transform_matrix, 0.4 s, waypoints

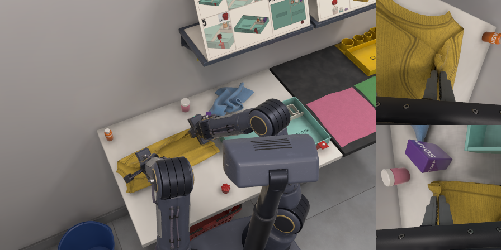R 570 -108 26, 63 0 -77, -77 -13 -63, 3. L 501 135 39, 63 0 -78, 77 9 63, 4. Base. Camera -295 292 1274, 57 -24 -79, -42 -91 -2
right matrix: 0.098 -0.767 0.635 0.570 -0.991 -0.131 -0.005 -0.108 0.087 -0.629 -0.773 0.026; gripper: 0.003
left matrix: -0.064 0.773 0.632 0.501 0.996 0.086 -0.004 0.135 -0.058 0.629 -0.775 0.039; gripper: 0.004
base: 0.000 0.000 0.000

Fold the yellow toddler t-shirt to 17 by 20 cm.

right matrix: 0.097 -0.766 0.636 0.570 -0.991 -0.131 -0.006 -0.108 0.088 -0.629 -0.772 0.024; gripper: 0.000
left matrix: -0.065 0.774 0.630 0.499 0.996 0.086 -0.003 0.136 -0.057 0.627 -0.777 0.031; gripper: 0.006
base: 0.000 0.000 0.001
